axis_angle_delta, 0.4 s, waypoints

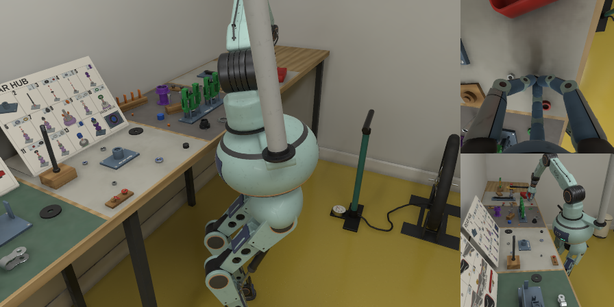R -179 -624 827, 8 -16 -98, -43 89 -17, 2, tips 0 -12 146, 7 4 145, -7 4 145. Base. Camera 54 1052 1428, -3 -86 -50, -100 6 -4

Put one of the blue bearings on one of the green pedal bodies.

position: 0.4 0.2 7.7; rotation: 0.06 0.07 1.00 1.8; gripper: 0.0; thumb: 0.0 1.1 -0.5; index: -1.3 -0.8 -0.9; middle: 1.3 -0.8 -0.8
base: 0.0 0.0 0.0
